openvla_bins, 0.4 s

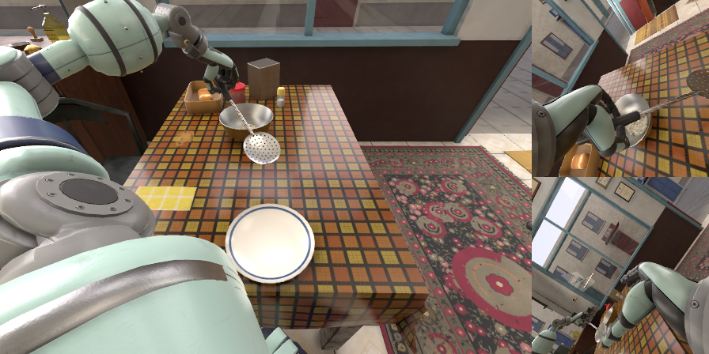R 380 95 296, -82 -45 35, 57 -61 56, 96, tips 15 -12 123, 21 106 124, 4 106 125, -13 107 122. L -127 -252 681, -9 63 77, -80 42 -44, 7, tips 18 -31 106, 18 -62 107, 6 -45 62, -10 -43 56. Camera 1257, -1 -72 -69

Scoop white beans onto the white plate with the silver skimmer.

128 128 128 128 128 128 255 128 128 128 128 128 128 128 128 128 128 128 128 90 115 140 125 89 87 0 128 128 128 128 128 128 128 128 128 128 128 128
